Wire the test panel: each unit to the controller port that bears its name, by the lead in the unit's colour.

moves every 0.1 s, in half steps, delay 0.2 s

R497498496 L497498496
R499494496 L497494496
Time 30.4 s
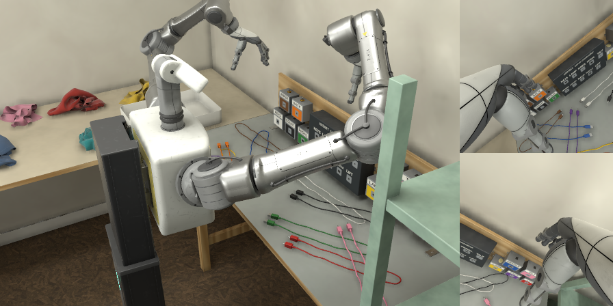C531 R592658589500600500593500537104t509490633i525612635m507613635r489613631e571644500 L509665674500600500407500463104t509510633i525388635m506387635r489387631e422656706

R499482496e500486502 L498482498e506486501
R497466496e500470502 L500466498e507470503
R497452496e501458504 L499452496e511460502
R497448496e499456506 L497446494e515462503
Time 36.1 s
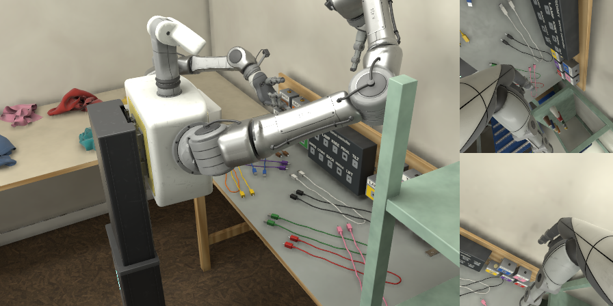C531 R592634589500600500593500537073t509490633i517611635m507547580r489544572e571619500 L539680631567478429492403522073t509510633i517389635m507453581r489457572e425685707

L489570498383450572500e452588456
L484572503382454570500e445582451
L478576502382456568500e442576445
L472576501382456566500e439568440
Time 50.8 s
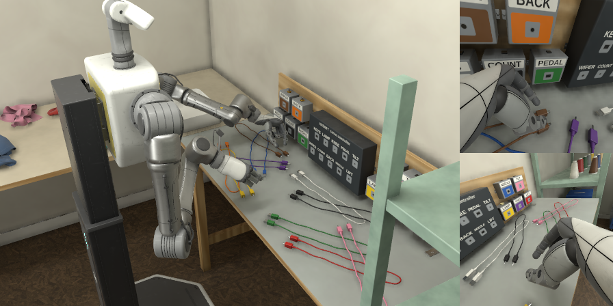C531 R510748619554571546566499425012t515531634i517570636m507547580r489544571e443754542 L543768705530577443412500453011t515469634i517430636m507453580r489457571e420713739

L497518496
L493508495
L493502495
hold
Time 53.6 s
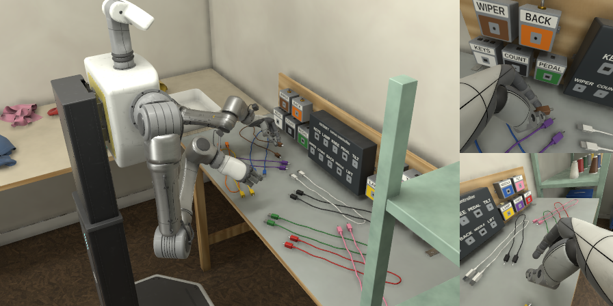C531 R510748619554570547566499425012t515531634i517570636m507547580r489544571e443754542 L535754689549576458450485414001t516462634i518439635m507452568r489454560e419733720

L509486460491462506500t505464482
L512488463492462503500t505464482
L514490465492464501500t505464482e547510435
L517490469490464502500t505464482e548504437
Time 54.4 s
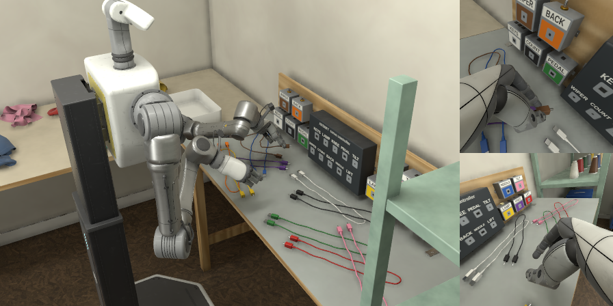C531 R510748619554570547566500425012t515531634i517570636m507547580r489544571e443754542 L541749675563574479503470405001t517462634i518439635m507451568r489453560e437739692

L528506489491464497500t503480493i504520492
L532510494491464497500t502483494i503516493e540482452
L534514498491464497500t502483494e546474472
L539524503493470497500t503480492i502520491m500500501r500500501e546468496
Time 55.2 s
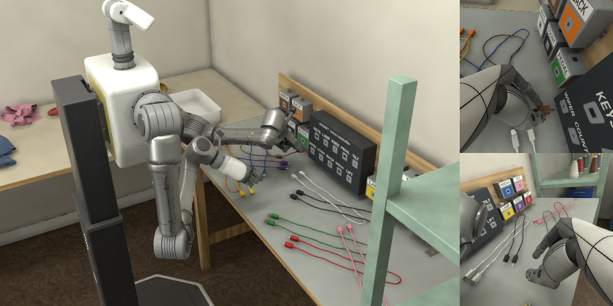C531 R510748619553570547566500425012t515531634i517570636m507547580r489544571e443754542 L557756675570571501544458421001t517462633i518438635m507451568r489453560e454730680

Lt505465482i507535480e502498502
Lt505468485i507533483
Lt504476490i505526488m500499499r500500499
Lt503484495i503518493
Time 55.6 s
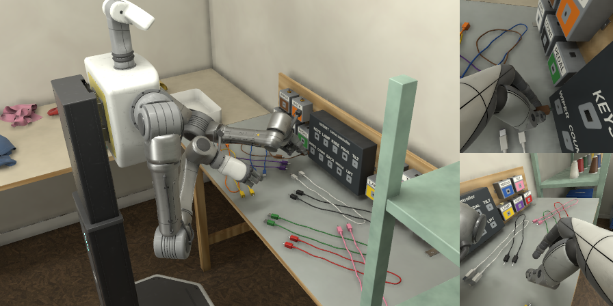C531 R510748619553570547566500425012t515531634i517570636m507547580r489544571e443754542 L559759676570572501545458421000t517461633i518438635m507452568r489453560e455729681

Lt502485495i503517493
L498498502
L496498503
hold
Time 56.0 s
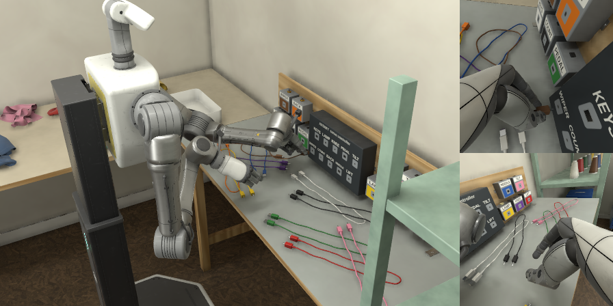C531 R510748619553570547566500425012t515531634i517570636m507547580r489544571e443754542 L559759676570572501544458421002t516462634i517438635m507451567r489453559e455729681

hold
hold
L503498506500496500500
L508500509500494502500
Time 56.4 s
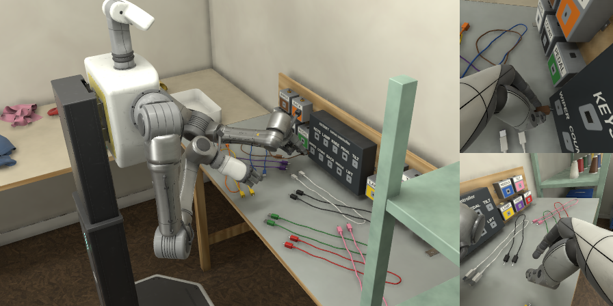C531 R510748619553570547566500425012t515531634i517570636m507547580r489544571e443754542 L559759676570572501544458421002t516463634i517438635m507451567r489453559e455729681

L509498506
L507498505
L505496503
L502498502
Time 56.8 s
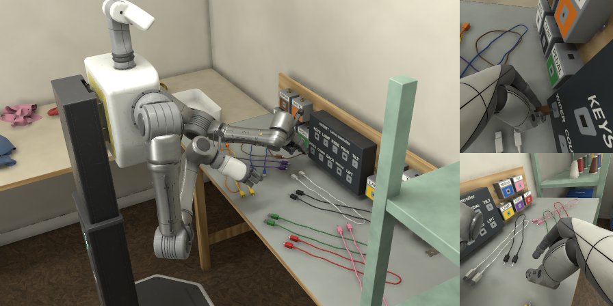C531 R510748619553570547566500425012t515531634i517570636m507547580r489544571e443754542 L561759678569572503547459422002t516463634i517438635m507451567r489453559e457727680

hold
L500500502t503481493i503518493m500501501r500500501
L503500504t503483494i503517494
L505500505t503481493i503518493
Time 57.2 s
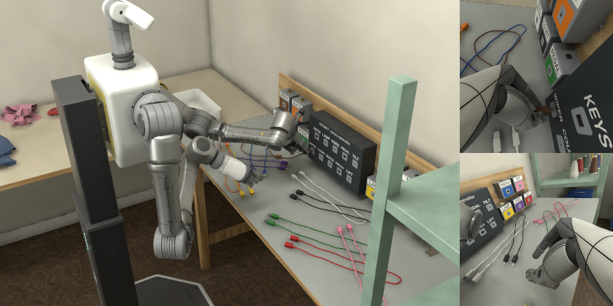C531 R510748619553570547566500425012t515531634i517570636m507547580r489544571e443754542 L562759678569572503547459422002t516463634i517438635m507451567r489453559e458727680

Lt503478492i504522491
Lt504474489i505526488
Lt505471487i506529486
Lt505468485i507532483
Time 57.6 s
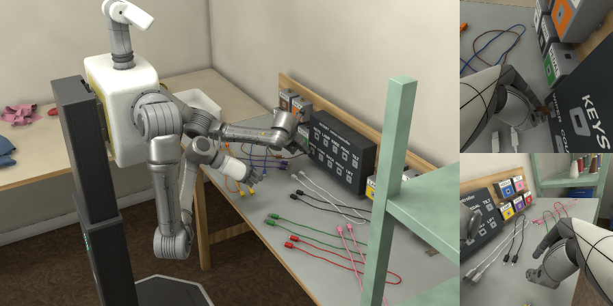C531 R510748619554570547566500425012t515531634i517570636m507547580r489544571e443754542 L562759678569572503547459422001t517462634i517438635m507452568r489453560e458727680

Lt506464482i508536480
L505498503t506464482
L511500504t506464482i508536479
Lt505464482e512488508
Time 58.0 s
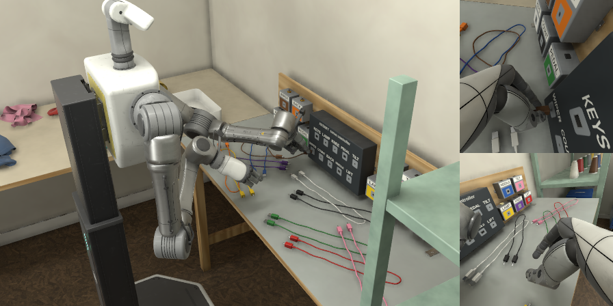C531 R510748619554570547566500425012t515531634i517570636m507547580r489544571e443754542 L563759678569572503547459422000t517461633i517438635m507452568r489453560e458727680

L509502506t505465482
L511502506t505465482
L511500502t505465482
L509498505t505465482
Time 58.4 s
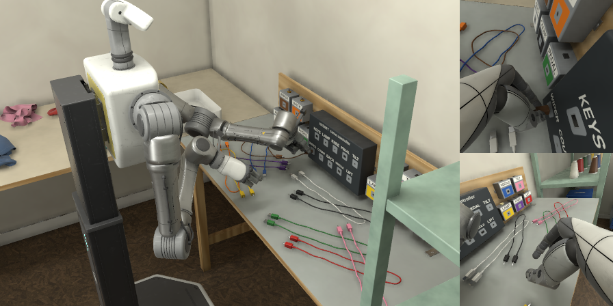C531 R510748619554570547566500425012t515531634i517570636m507547580r489544571e443754542 L564759679569572503547459422000t517461633i517438635m507452568r489453560e460725681

L509498506t505465482
L512500508t505465482
Lt505465482i508537479
L503500504t504465482
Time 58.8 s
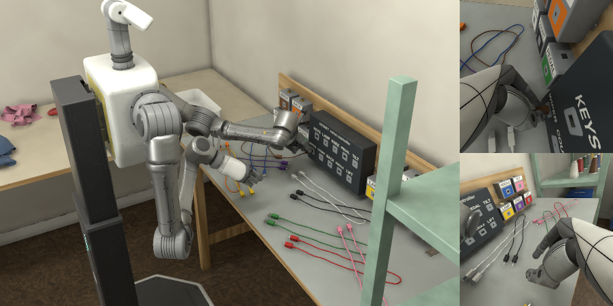C531 R510748619554570547566500425012t515531634i517570636m507547580r489544571e443754542 L564759679569572503547459422000t517461633i517438635m507452568r489453560e460725681

L494500503t504465482
L494500503t504465482
Lt505464482
Lt505464482
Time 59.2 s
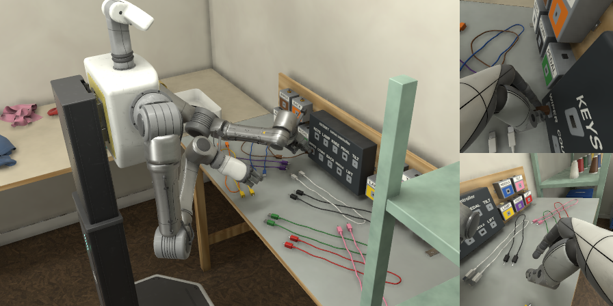C531 R510748619553571547566500425012t515531634i517570636m507547580r489544571e443754542 L564759679569572503547459422000t517461633i517438635m507452568r489453560e459725681

Lt505464482
Lt503472488i506528486
Lt501490497i502510497
L498498502t500501500i500499500
L500498502
Li500499500
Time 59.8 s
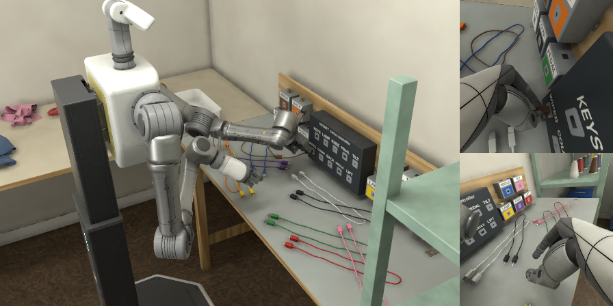C531 R510748619553570547566500425012t515531634i517570636m507547580r489544571e443754542 L564759679569572503547459422002t516463634i517438635m507452568r489453560e459726681

Lt500500499
L494496501t500502500i500497500e499498508
L473482499t499505500i499493500m500501503r500501503e487508517
L449466497500502500500t499506501m500503505r500503507
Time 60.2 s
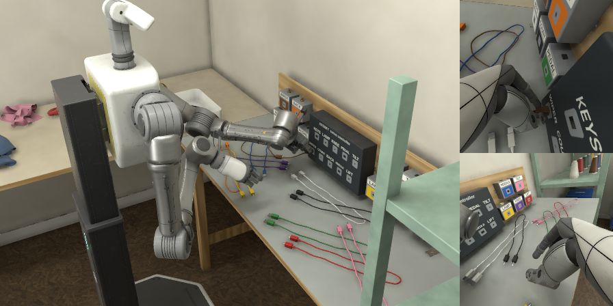C531 R510748619553570547566500425012t515531634i517570636m507547580r489544571e443754542 L564759679569572503547459422005t516465633i517436636m507451568r489453560e459725681

L427462499507514503500t499503501m500501508r500503507
L413466503513526506500m500500505r500502506
L412478509515532505500t500499500m500500503r500500504e438528562
L422488518517534505500m500500502r500500503e437520570
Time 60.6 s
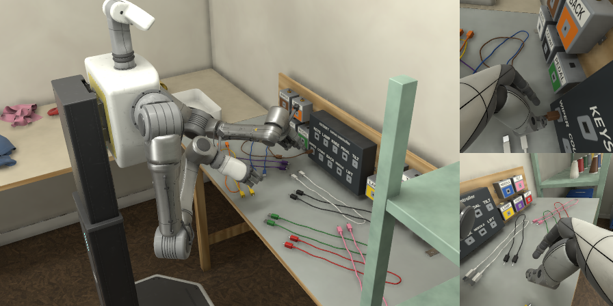C531 R510748619553570547566500425012t515531634i517570636m507547580r489544571e443754542 L552753679568573501542462418013t515470634i517429636m507454574r489456567e450732688

L432496526519534505500m499500502e436516564
L438502531519534503500m499500502e430520551
L445506536518534501500m500500502e427514556
L452508541518534501500m500500502
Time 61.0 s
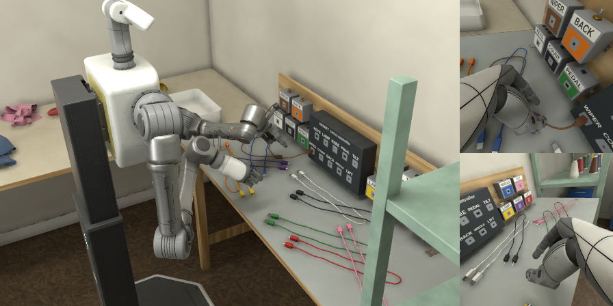C531 R510748619553570547566500425012t515531634i517570636m507547580r489544571e443754542 L536751683565576494521474406012t515469634i516429636m507454577r489456571e435736702

L460510548518534499500m500499502
L466514551518534497500
L475522551518534497500m500499501e434472577
L480528546516532497500e441470567
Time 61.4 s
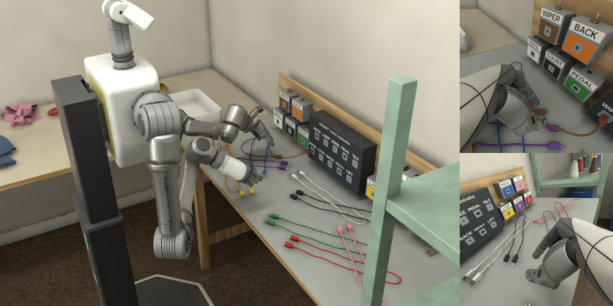C531 R510748619553570547566500425012t515531634i517570636m507547580r489544571e443754542 L527753692563577488496488401012t515469634i516429636m507453579r489457571e420735717

L488534535511524496500e453478545
L494534521508516497500e468488524
L497522509504508497500e484496511
hold
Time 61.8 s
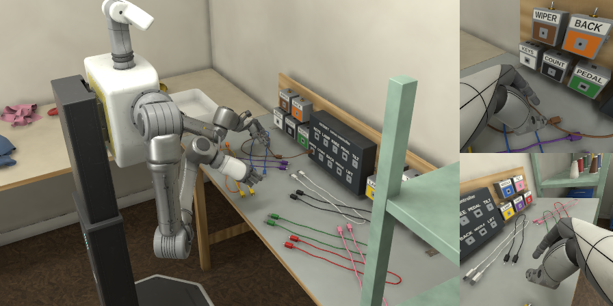C531 R510748619554570547566499425012t515531634i517570636m507547580r489544571e443754542 L524760701562577484476499403012t515469634i516429636m507453580r489457571e410730727

hold
L500496498500500500500
L504498497
L521504492
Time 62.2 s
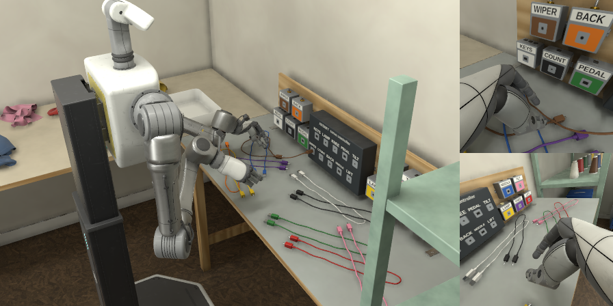C531 R510748619554570547566500425012t515531634i517570636m507547580r489544571e443754542 L523762702562577483473500404012t515469634i516429636m507453580r489457571e409730728

L540510487500498500500
L556518484500494500500
L562524481500492500500
L550532483502492500500e550508463
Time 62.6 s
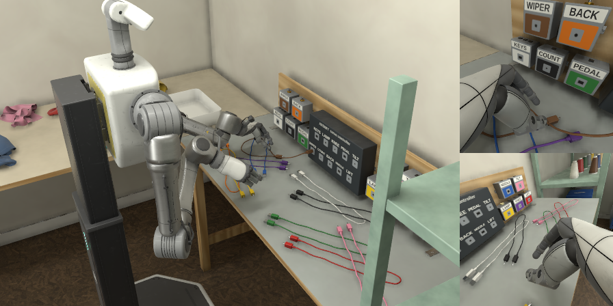C531 R510748619554570547566499425012t515531634i517570636m507547580r489544571e443754542 L531764700562577484475500403012t515469634i516429636m507453580r489457571e416732723

L532536488502492500500e536506471
L513534496
L502526498
L488514500
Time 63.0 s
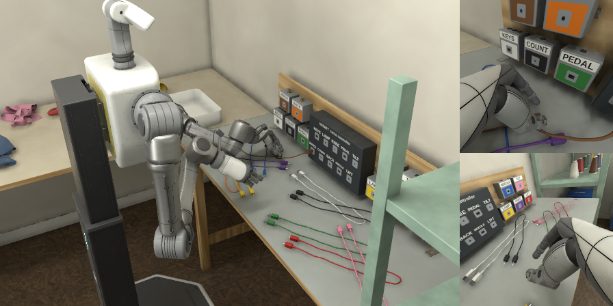C531 R510748619553570547566500425012t515531634i517570636m507547580r489544571e443754542 L540772697563577487480500402012t515469634i516429636m507453580r489457571e424734717

L480504500
L478500500
L480502500
L488500500
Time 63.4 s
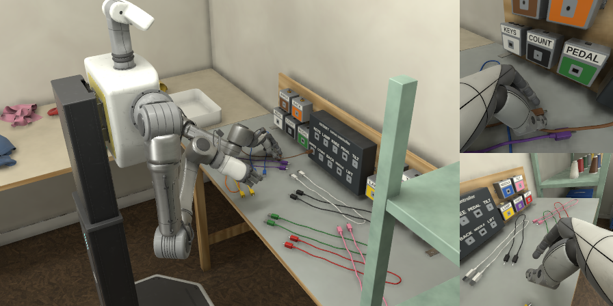C531 R510748619554570547566500425012t515531634i517570636m507547580r489544571e443754542 L537774697563577487480500402012t515469634i516429636m507453580r489457571e421735716

L494500501
hold
hold
L498500498
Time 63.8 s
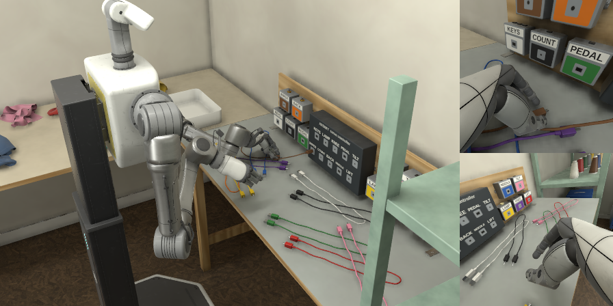C531 R510748619554570547566500425012t515531634i517570636m507547580r489544571e443754542 L535774697563577487480500402012t515469634i516429636m507453580r489457571e420735717

Lt500501500
hold
hold
L491498497500490500500
L487498494500480500500
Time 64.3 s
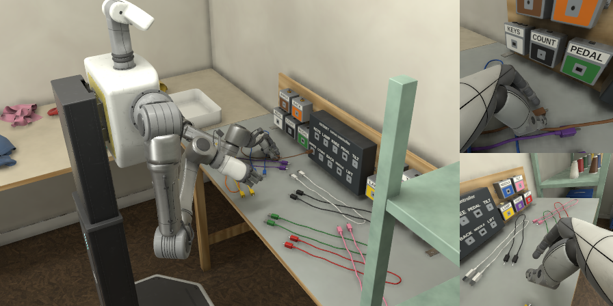C531 R510748619554570547566500425012t515531634i517570636m507547580r489544571e443754542 L535774697563577487480500402012t515469634i516429636m507453580r489457571e419735717

L486500490500476500500e511514470
L486502490500478500500
L491502495500486500500t500501501
hold
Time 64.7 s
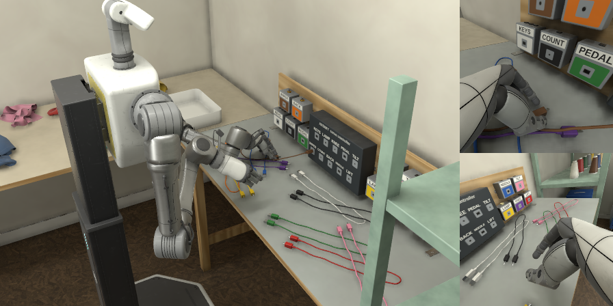C531 R510748619554570547566500425012t515531634i517570636m507547580r489544571e443754542 L533774697564577497496499400012t515469634i516429636m507453580r489457571e421738711

hold
hold
L495502495502488500500t500498500i500502500
L492502491502476500500t501495500i500506500
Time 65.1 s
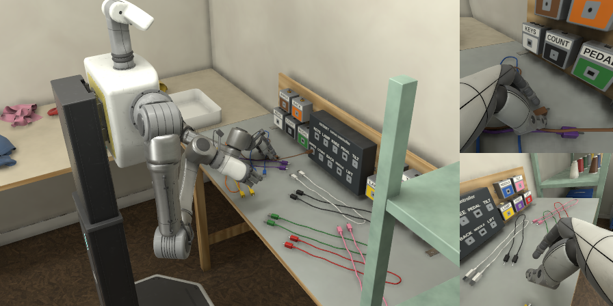C531 R510748619554570547566500425012t515531634i517570636m507547580r489544571e443754542 L532774697564577498498499400012t515469635i516429636m507453580r489457571e421739710

L492502487502470502500t501494500
L492502489502472502500t501495500i501506500
L495502493502482502500t501495500i501506500e513510461
Lt500499500i500504500
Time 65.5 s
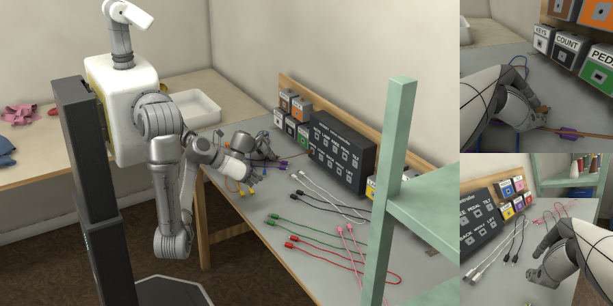C531 R510748619554570547566500425012t515531634i517570636m507547580r489544571e443754542 L531774695563577511517500402004t516464635i517435636m507453580r489457571e425742701

Lt501485495i502516494m500500499r500500499
Lt504470488i506530486m500500496r500500497
Lt505459480i508539478
L496498501t505460480m500500497r500500497
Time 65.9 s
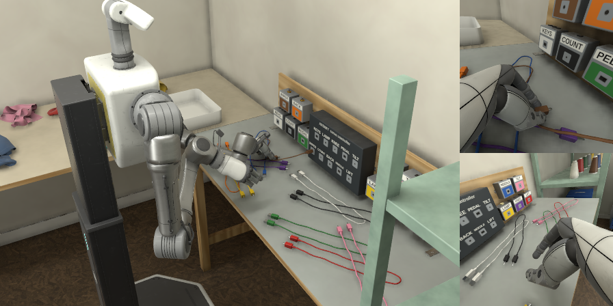C531 R510748619554570547566500425012t515531634i517570636m507547580r489544571e443754542 L531774695563577513520500402001t516462635i517438636m507453578r489456570e426742698

L488484500t505460480m500500497r500500497e489506494
L480466500t505464482i507535481m500500497r500500497
L470444501500498498500t503471488i505528487m500500497r500499497e480512489
L461428511500494500500t502479492i503521492m500500497r500499497e479514485
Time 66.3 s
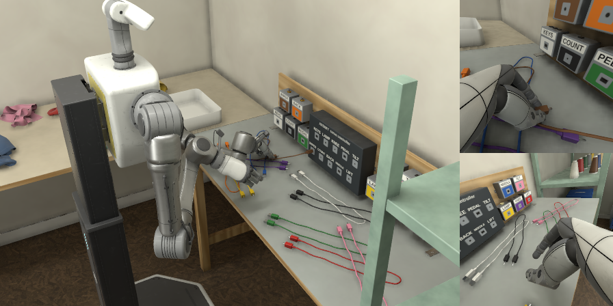C531 R510748619553570547566500425012t515531634i517570636m507547580r489544571e443754542 L529771695562577513520500402000t517461634i517438636m507452574r489456566e423743697

L459418523500490500500t503477491i504523490m500500497r500499497e484512478
L464416539502486500500t503473489i505527488m500500497r500499497e495508481
L475418553502482500500t503469486i506531485m500500497e510496498
L485424564500482500500t504466484i507535482m500499497r500499498e525486518
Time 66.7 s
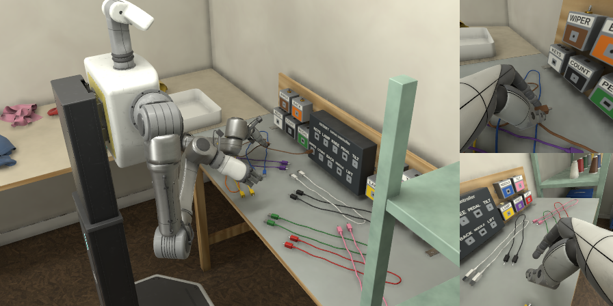C531 R510748619554570547566500425012t515531634i517570636m507547580r489544571e443754542 L521755700562577517527500404000t517461634i517437636m507452571r489455562e420746694

L501426573500482500500t505463481i507538479r500499499e537478528
L516432576502482500500t505461480i508539478e550472528
L532440576502482500500t505461480e559464526
L545452571502482500500t505461480e563458523
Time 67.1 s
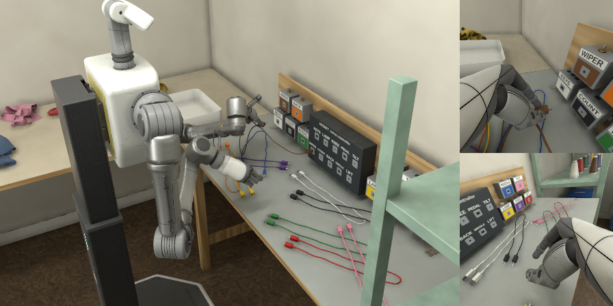C531 R510748619554570547566500425012t515531634i517570636m507547580r489544571e443754542 L520740715559577525539500408000t517460634i517437636m507451568r489454560e427742699

L555468559500486500500t504465483i507536481e562460516
L555486547500490500500t505461480i508539478e552466509
L546498532t505461480e538474506
L532502519t505461480e523482504
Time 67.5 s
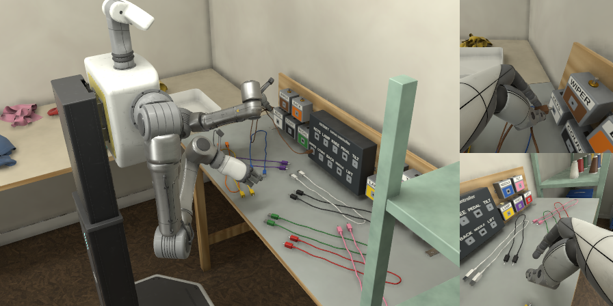C531 R510748619554570547566500425012t515531634i517570636m507547580r489544571e443754542 L531733729555577530548500412000t517460634i517437636m507451568r489454560e439734702

L516502507t505461480
Lt505464483i507536481
Lt503472488i505529487m500500499r500499499
Lt502480493i503522492
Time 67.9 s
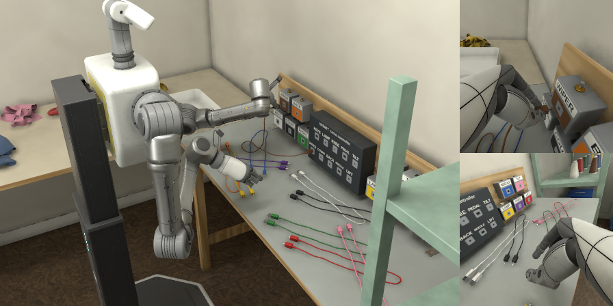C531 R510748619554570547566500425012t515531634i517570636m507547580r489544571e443754542 L536734732555577531549500413000t517460634i517437636m507451568r489454560e442731703

Lt502481493i503520492
Lt502480493
L497498496t503480493r500500501
Lt503480493
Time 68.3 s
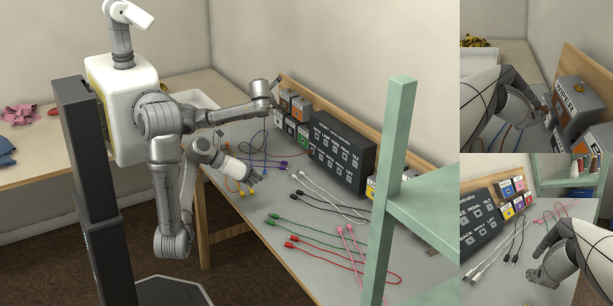C531 R510748619553570547566500425012t515531634i517570636m507547580r489544571e443754542 L536734732556577531549500413001t517461635i517437636m507451567r489453559e442731703

Lt503479493m500500501
Lt503479493
Lt503479493
Lt503479492
L505498503500502502500t503480492
L516496509497504505500t503480492
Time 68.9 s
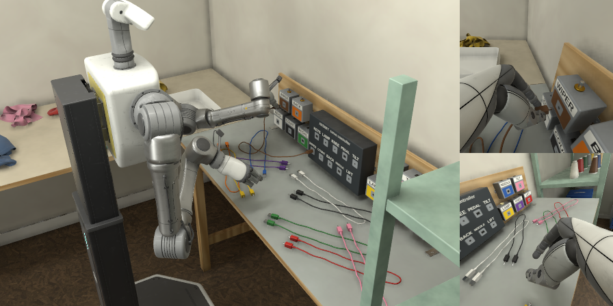C531 R510748619554570547566500425012t515531634i517570636m507547580r489544571e443754542 L536734732556577531549500413001t517461635i517437636m507451568r489453560e442732703

L520496511497504505500t503480493
L513498506t503480493
L507498503t503480493
L505498503t503479493
